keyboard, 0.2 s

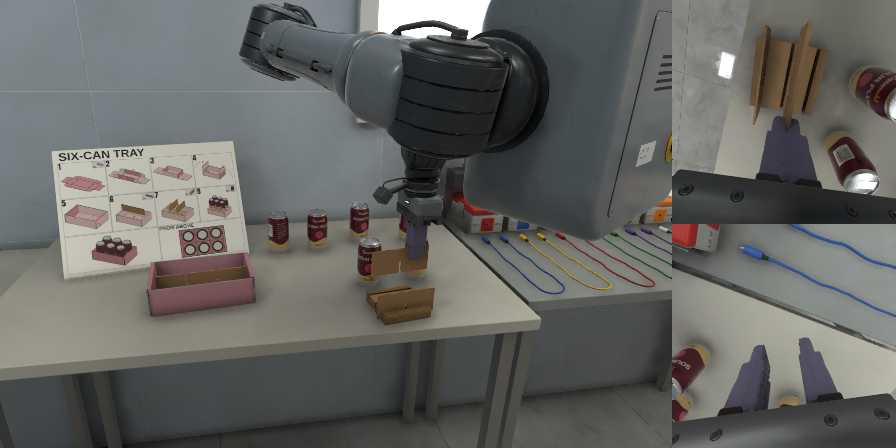R 363 362 1090, 0 100 0, 66 0 -75, 32. L 163 386 840, 0 100 0, -32 0 95, 2. Base. Camera 511, 1 36 93, 100 -2 0

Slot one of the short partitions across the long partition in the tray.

L> a23 r25 w3 q3 x2
